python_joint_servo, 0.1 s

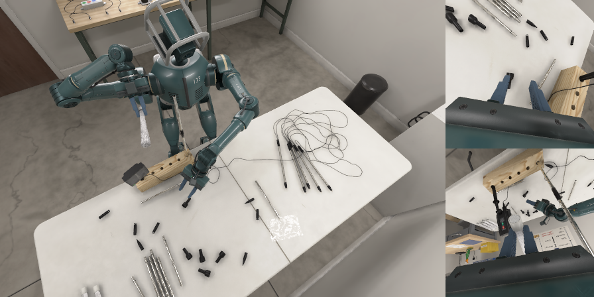R joints 135 54 -69 122 -75 106 -111, 342 -196 1125, 66 5 -75, -6 100 2, 16. L joints 102 7 -104 66 -69 45 4, 594 -107 853, 28 -56 -78, -78 -60 15, 41. Torso joints 212. Base. Camera 907 -63 1770, -46 17 -87, 27 96 4
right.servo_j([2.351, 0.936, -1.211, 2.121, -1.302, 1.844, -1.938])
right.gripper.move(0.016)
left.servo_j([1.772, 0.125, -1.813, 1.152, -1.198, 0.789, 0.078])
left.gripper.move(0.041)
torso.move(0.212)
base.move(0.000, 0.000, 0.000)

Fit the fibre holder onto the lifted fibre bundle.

right.gripper.move(0.000)
left.servo_j([1.761, 0.085, -1.894, 1.143, -1.295, 0.759, 0.073])
